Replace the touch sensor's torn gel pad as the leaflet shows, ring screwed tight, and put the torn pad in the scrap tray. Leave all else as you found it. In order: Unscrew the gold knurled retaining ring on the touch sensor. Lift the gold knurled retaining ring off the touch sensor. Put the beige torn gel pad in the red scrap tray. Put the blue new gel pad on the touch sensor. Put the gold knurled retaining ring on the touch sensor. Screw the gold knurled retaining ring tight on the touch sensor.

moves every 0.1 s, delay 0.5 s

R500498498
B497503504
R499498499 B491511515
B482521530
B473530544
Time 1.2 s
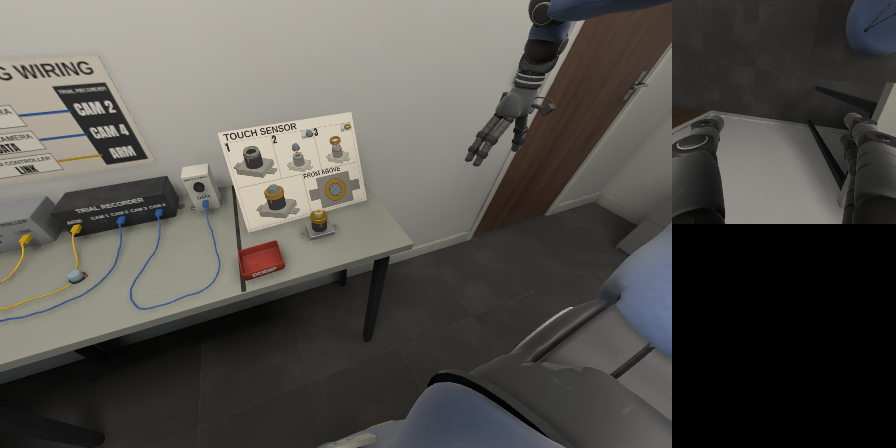C542 R619589426500600500409500458152t500408677i515590678m485590678e644477320

B466537554
B461541561
B459543565
B459544565
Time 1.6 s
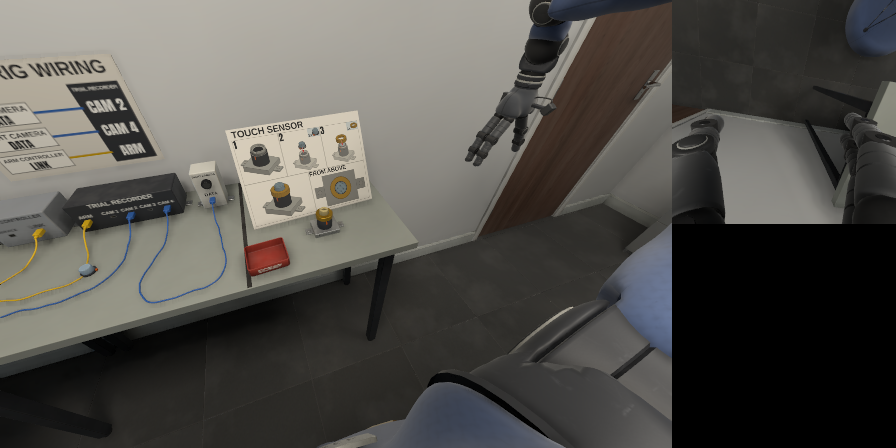C542 R618590425500600499409499458152t500408677i515590678m485590678e644477319

B462542561
B467535553
B474528542
B483519528
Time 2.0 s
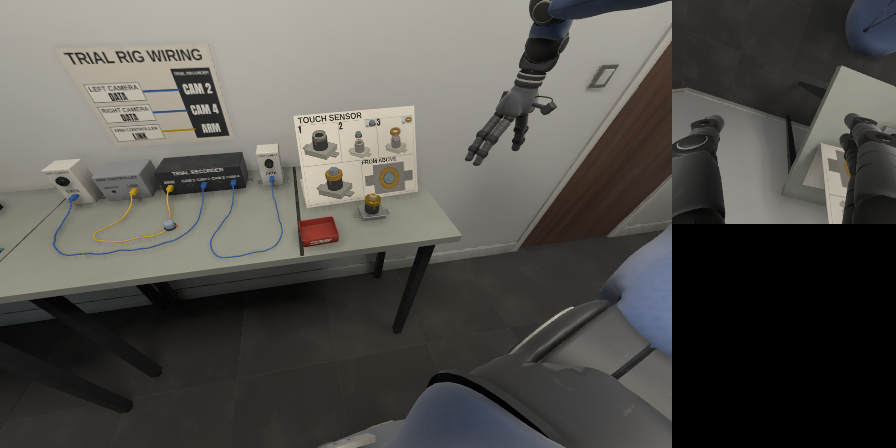C542 R619589425501600499409500458152t500408677i515590678m485590678e648477319

B493509513
hold
hold
hold
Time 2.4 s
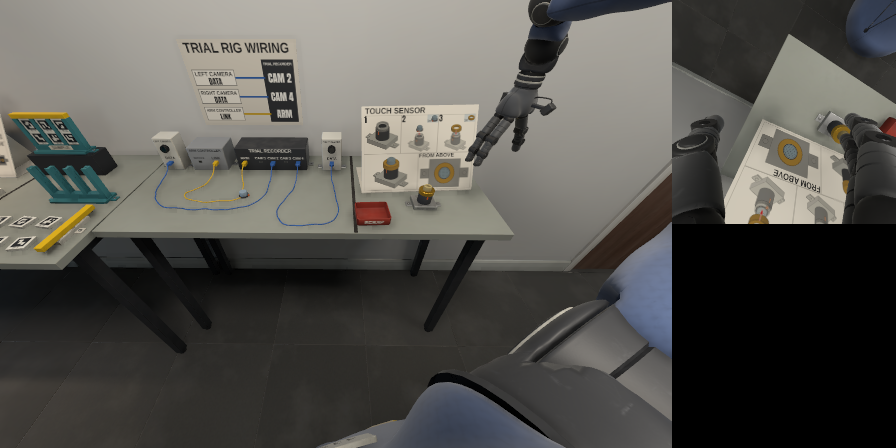C542 R619589426501600499409501458152t500408677i515590678m485590678e647477321

hold
hold
hold
hold
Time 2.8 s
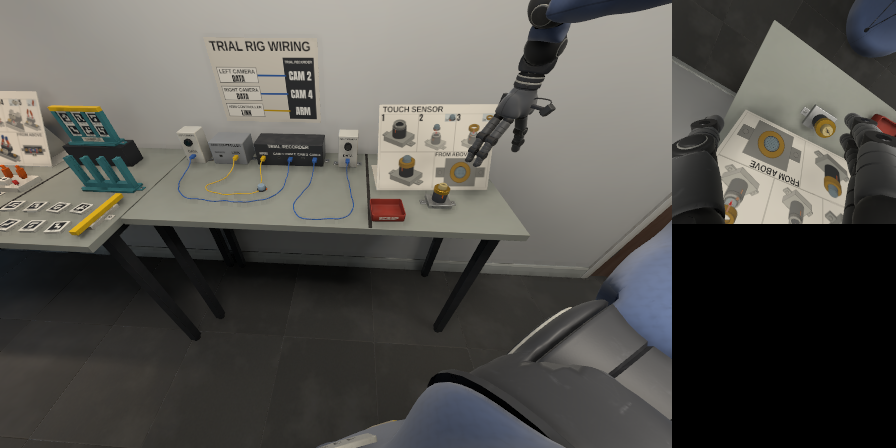C542 R619590426501600499409500458152t500408677i515590678m485590678e643478321

R499499499500507500500t500503500i500497500m500497500
R496498499500516500500t500512500i500489500m500489500e496498504
R491499499500526500500i500488500m500488500e493495505
R485499499500534500500t500510499i500489499m500489499e498504508
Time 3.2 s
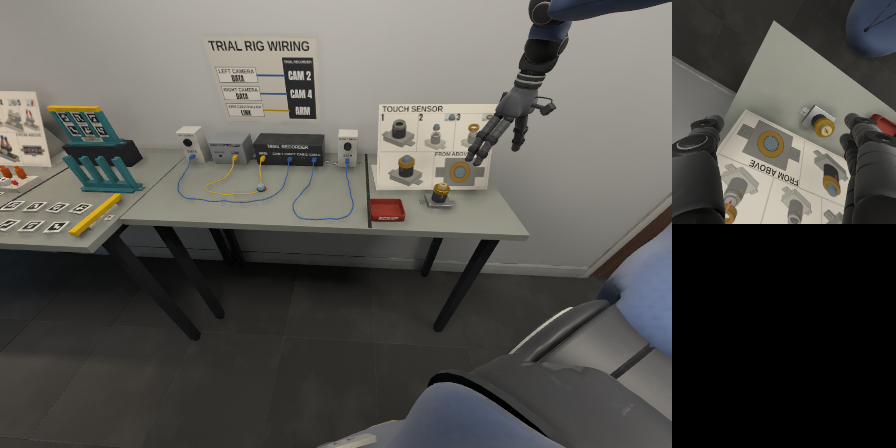C542 R619589426501600500409500458152t500408677i515590678m485590678e644477320

R479502500500538500500t500508499i500490499m500490499
R474504501500540500500t500507500i500489500m500489500
R470505502500542500500t500506500i500488500m500488500
R469506502500542501500t500506500i500488500m500488500
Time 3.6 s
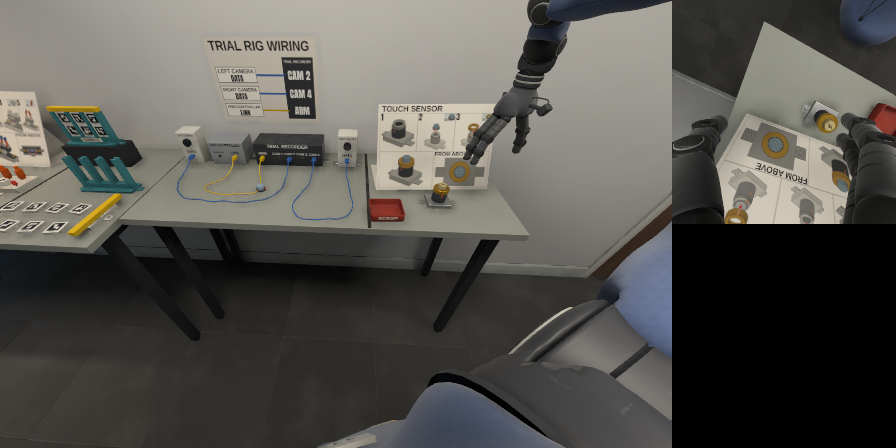C542 R618589426500600499404500474143t500416677i515582679m485582679e643477320

R469508501500541501500t500507500i500488500m500488500
R471509500500541501500t500508500i500488500m500488500
R473511501500541501500t500509500i500488500m500488500
R478513501500543501500t500509500i500495500m500495500
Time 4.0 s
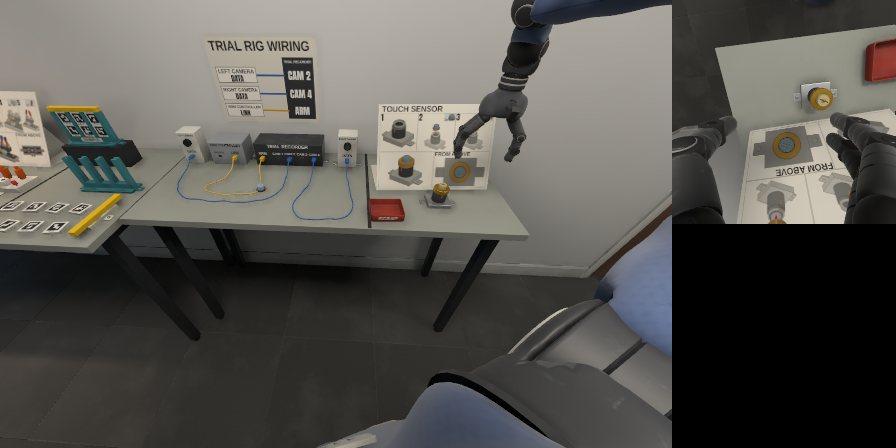C542 R608591427501600499405501532119t500427677i515569678m485569678e643480324

R483514500500544500500t500509500i500495500m500495500
R489514499500542501500t500509500i500496500m500496500e499508508
R494512499500537501500t500509500e497501504
R497508498501528500500t500501500i500497500m500497500e500504503
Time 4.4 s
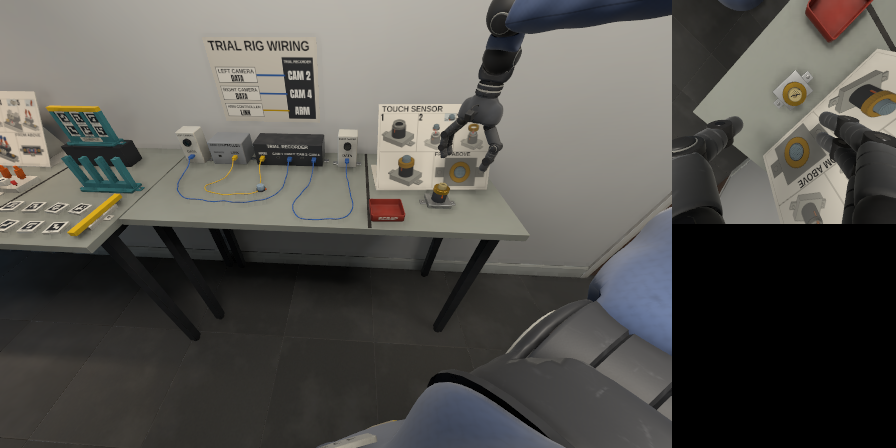C542 R595595428500600499443501582096t500435677i515554678m485554678e643486331

R499505498501516500500t500507499i500492499m500492499
R500501499500507501500t500501500i500499500m500499500
R499499499500502501500t500509500i500495500m500495500
Rt500501500i500503500m500503500
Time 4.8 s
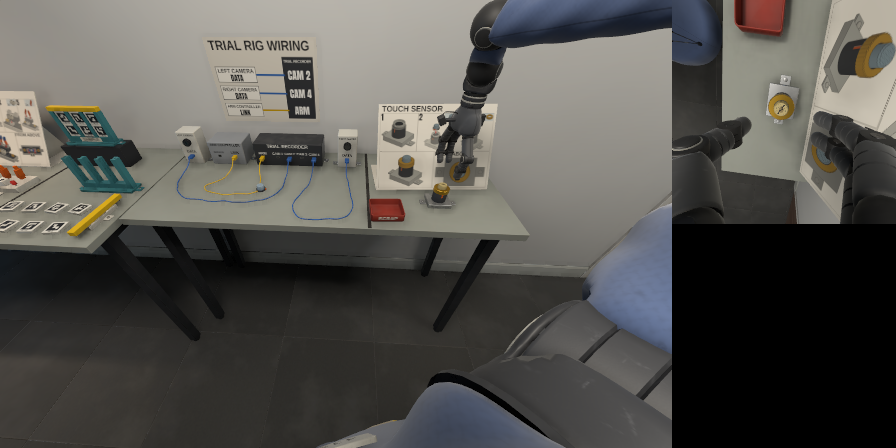C542 R589602429500600499503501600078t500446677i515547678m485547678e642490336

Rt500501500i500503500m500503500
hold
hold
hold
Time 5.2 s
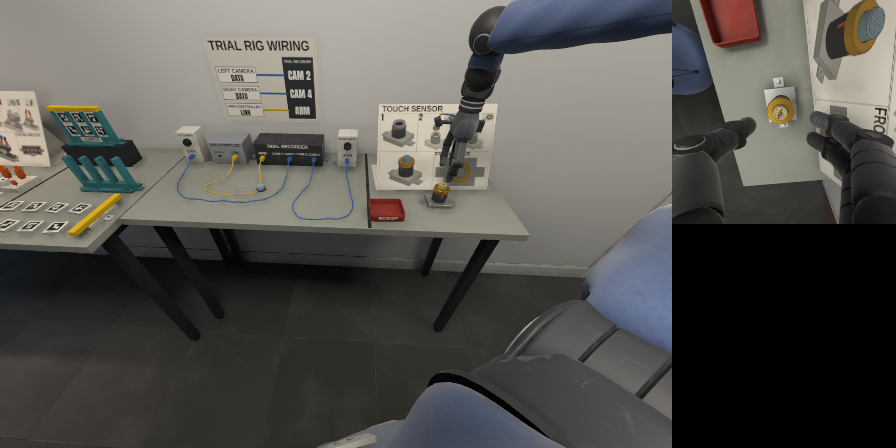C542 R589605429499600499525501597069t500451676i515543678m485543678e642491336

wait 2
R499497498
R499497497
R499497497
hold
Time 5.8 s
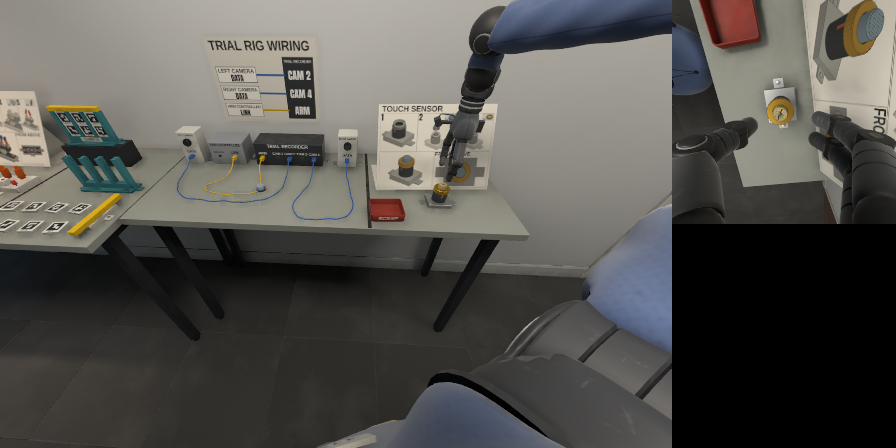C542 R588605429499600500524501597069t500454676i515545678m485545678e642492336

hold
R499499499500501500500t500501500i500499500m500499500
R499503498500504500500t500502500
R498510497500507500500t500507499i500495500m500495500
R498521496500509500500t500502500i500499500m500499500
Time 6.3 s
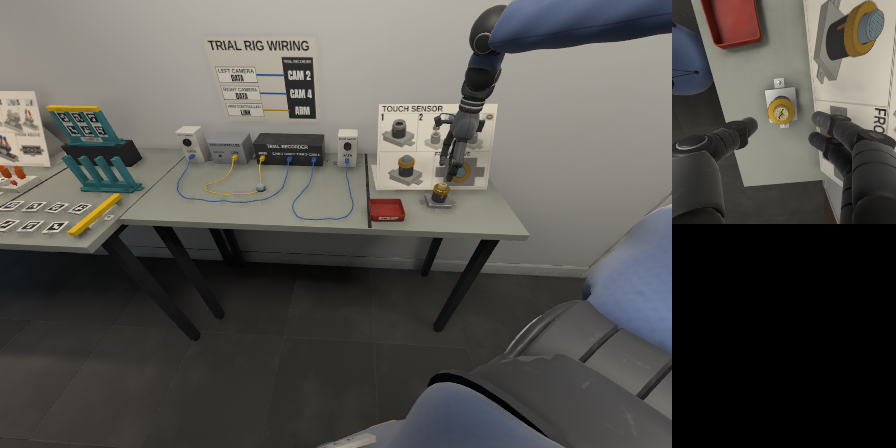C542 R588604428499600500524501597069t500454676i515545678m485545678e643492336

R498529496500509500500t500507499i500494499m500494499
R499530497t500499500i500499500m500499500
R499525498501502500500t500499501
R499516498t500497501
R500509498
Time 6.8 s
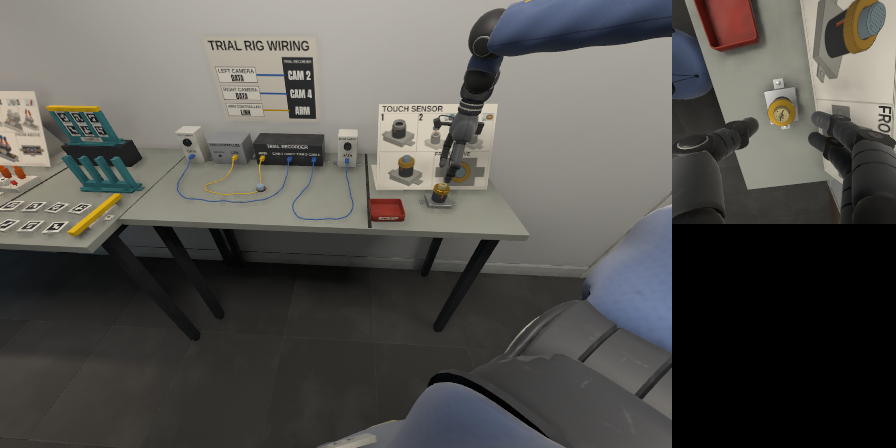C542 R588607428499600500530501595065t500456676i515544678m485544678e643493337

R500503498
hold
R499498499
Rt500504500i500496500m500496500
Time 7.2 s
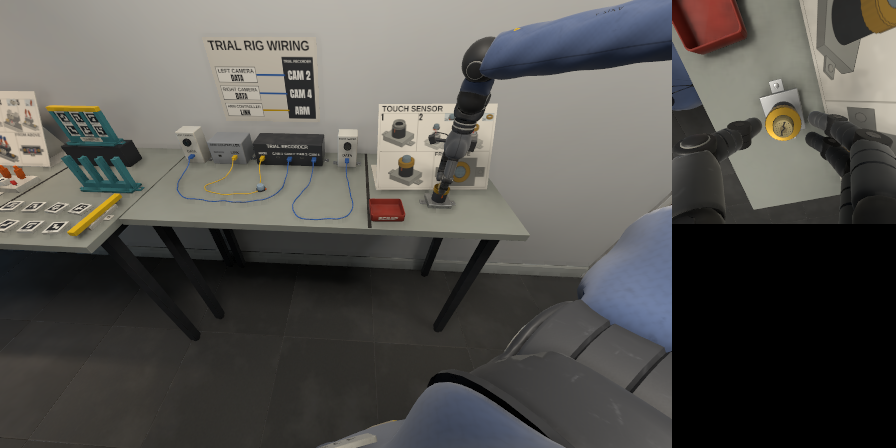C542 R588618427499600499538501593059t500459676i515541677m485541677e645499339

Rt500512500i500488500m500488500
Rt500512500
Rt500512500i500488500m500488500
Rt500502499i500501500m500501500
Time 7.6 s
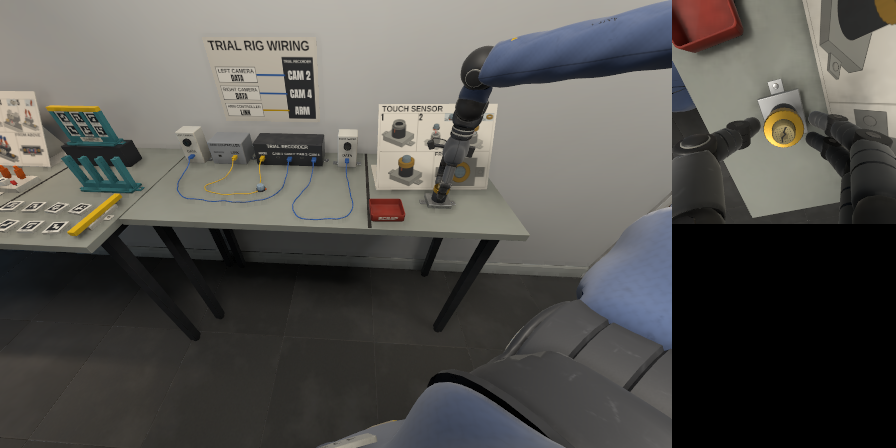C542 R588622427499600500538500592062t500457677i515541678m485541678e645501340

Rt500509496i500498498m500496498
Rt500517494i500492497m500491497
Rt500520494i500489497m500488497
Rt500521494i500488497m500486497
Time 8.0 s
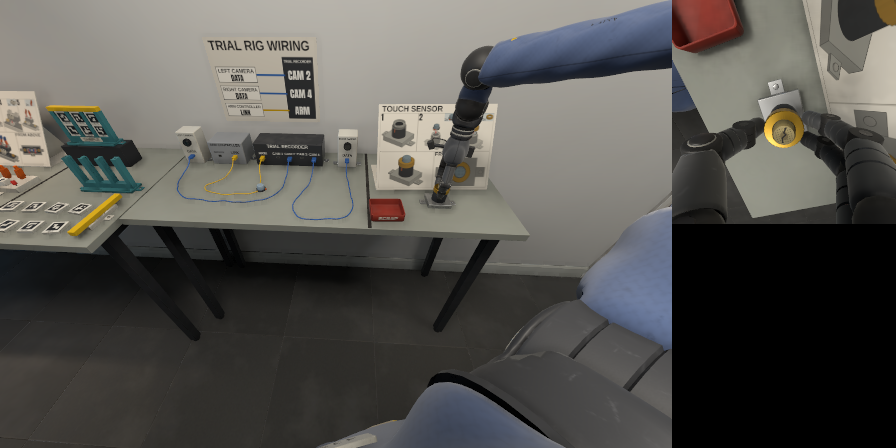C542 R588622427499600500538500593045t500464677i515532678m485532678e645501340

Ri500488497
hold
hold
R500497499500493500500
R500497498500486500500
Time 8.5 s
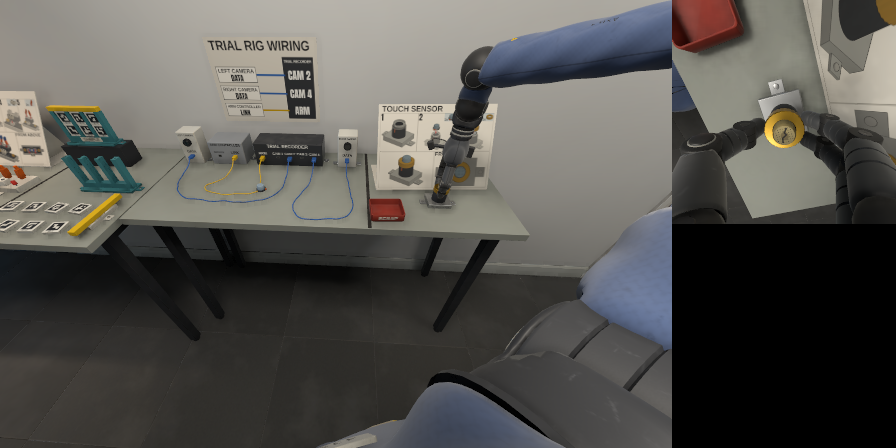C542 R588623427499600500538500593042t500466676i515530677m485531678e645501340

R499498498500477500500
R499498498500468500500
R499498498501460500500
R499498498501454500500
R500498498500451500500
R499498499500450500500e486483504
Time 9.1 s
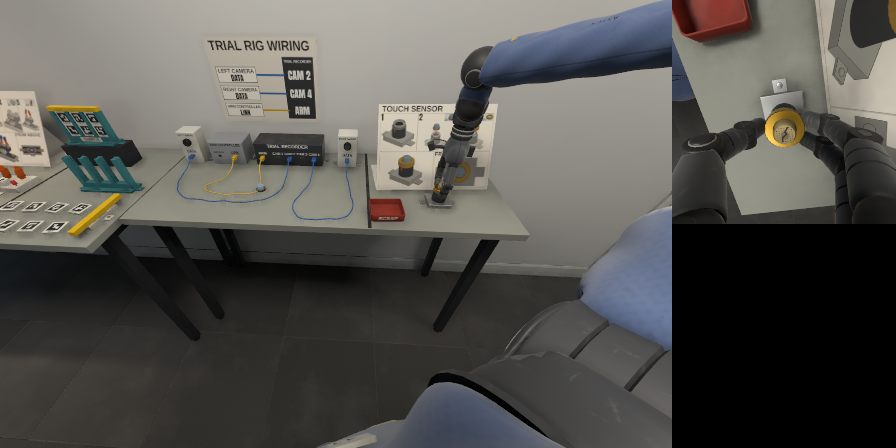C542 R588623427499600500524501597042t500467676i515531677m485531678e645500340

R499498499500450500500
R499498498501450500500
R499498498501449500500
R499498498500450500500
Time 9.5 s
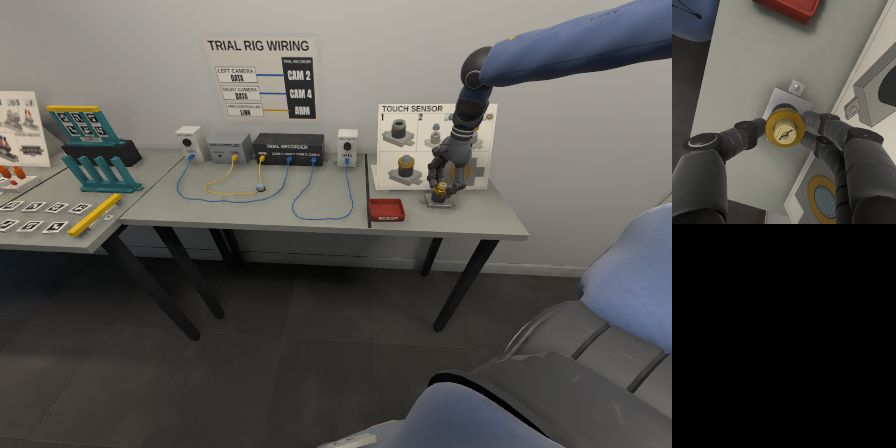C542 R588623427499600500472500596042t500467676i515531677m485531678e642496339

R499498499500450500500
R499498498501450500500e482484503
R499498498501450500500
R499498498501451500500
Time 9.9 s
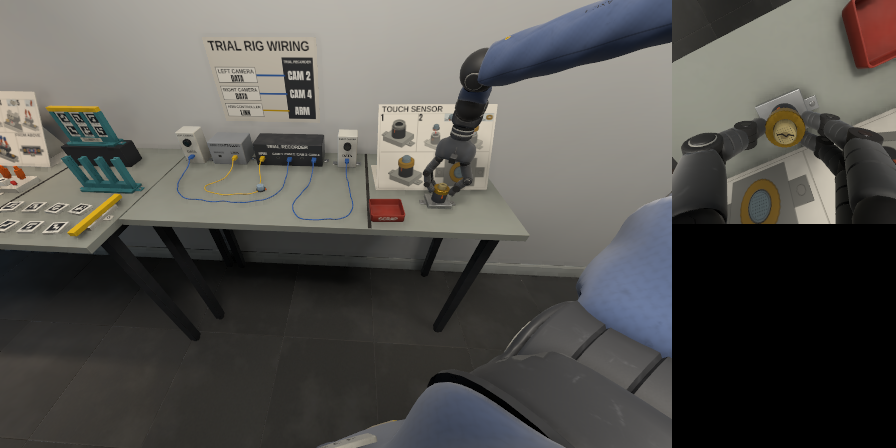C542 R588623427500600499409500542042t500467676i515531677m485531678e637488340

R499498498500450500500
R499498498500449500500
R498499498501450500500e479485505
R499498497501450500500
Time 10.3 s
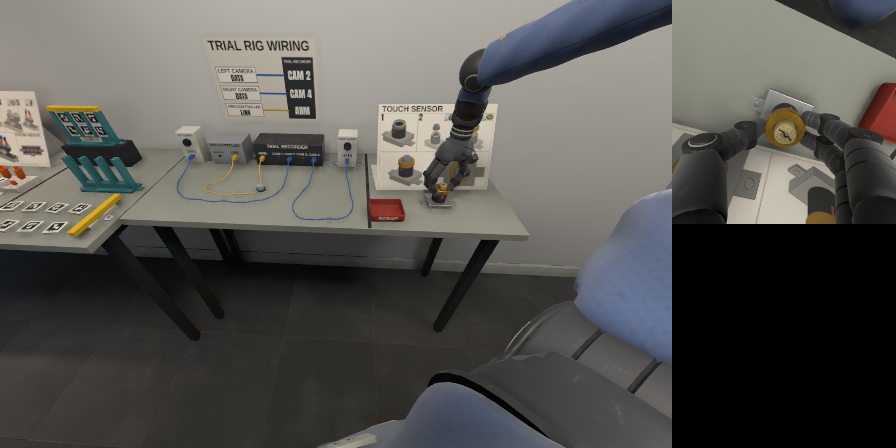C542 R588622427500600500405500468042t500467676i515531677m485531678e630480340

R499498497501450500500
R499499497500449500500
R499499497500448500500
R499498497501448500500e475489505
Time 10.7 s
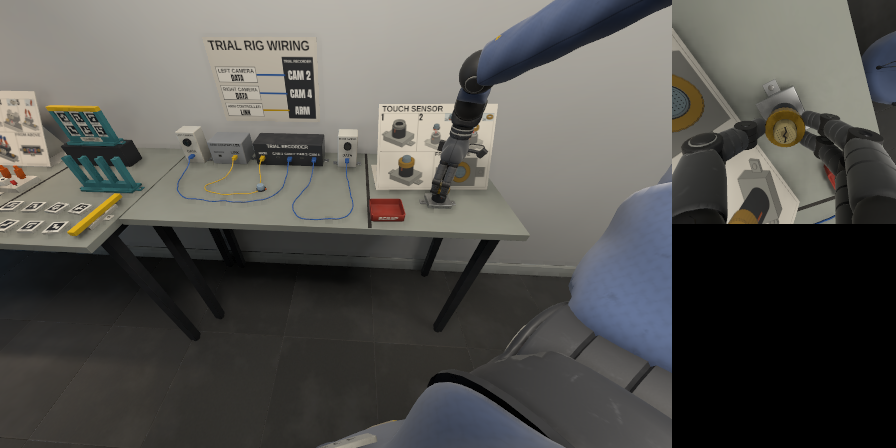C542 R588622427500600500454500411042t500467676i515531677m485531678e622472340

R499499497501447500500
R499499497500448500500
R499499497500448501500
R500499497501449501500
